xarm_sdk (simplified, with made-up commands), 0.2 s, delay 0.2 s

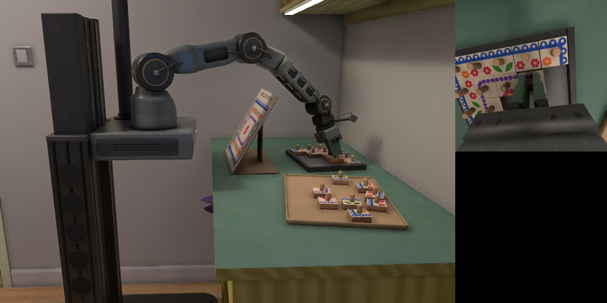R 690 190 53, 40 5 -91, 12 -99 0, 11. Base. Camera 238 -1207 406, 4 97 -24, 100 -4 0
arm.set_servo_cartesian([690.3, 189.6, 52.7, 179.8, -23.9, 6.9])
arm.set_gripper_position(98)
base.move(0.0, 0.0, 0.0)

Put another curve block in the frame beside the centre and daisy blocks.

arm.set_servo_cartesian([692.9, 192.4, 47.7, 179.8, -23.9, 7.0])
arm.set_gripper_position(0)
